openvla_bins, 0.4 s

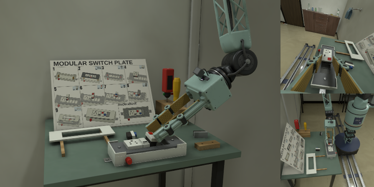R 55 111 779, -78 61 -11, -33 -26 91, 49. Camera 344, 1 -98 -20

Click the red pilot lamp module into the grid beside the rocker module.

124 131 128 127 133 101 55
